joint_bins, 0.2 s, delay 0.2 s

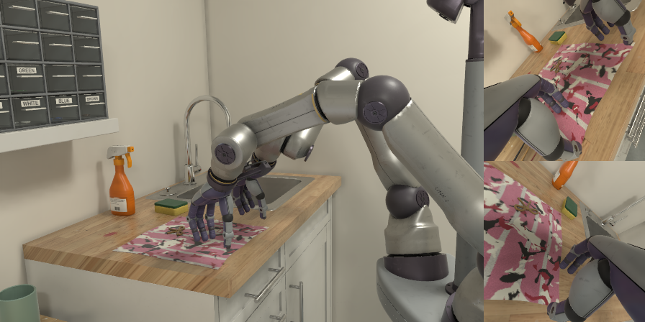R joints -24 19 124 -62 68 115, 440 -249 55, -16 -8 -98, 57 -82 -3, 62, tips 16 12 137, 26 90 138, 5 91 138, -15 91 134. L joints -32 41 81 -1 39 -30, 542 -50 58, -3 4 -100, -51 86 5, 62, tips 17 -12 137, 26 -91 138, 5 -91 138, -15 -91 134. Camera 548 924 411, -7 -98 -18, -100 8 -4

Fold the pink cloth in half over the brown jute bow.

128 128 128 128 128 128 149 128 128 128 128 128 128 128 128 128 128 128 128 128 128 128 128 128 128 150 128 128 128 128 128 128 128 128 128 128 128 128
